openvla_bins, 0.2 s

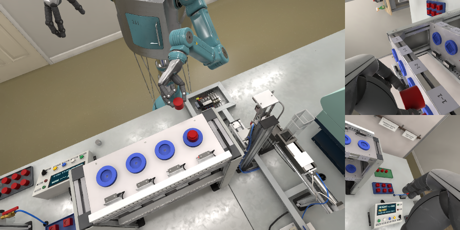R -331 -306 660, 13 50 86, -37 83 -42, 96, tips 15 -12 123, 21 106 124, 4 106 125. L 18 -48 708, 42 91 -4, 90 -41 10, 18, tips 15 -24 124, 16 -69 125, 6 -45 63. Camera 1131, -13 -49 -86

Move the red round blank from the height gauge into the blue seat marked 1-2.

128 128 128 128 128 128 255 128 128 128 128 128 128 128 128 128 109 147 104 128 129 131 8 128 128 128 128 128 128 128 128 128
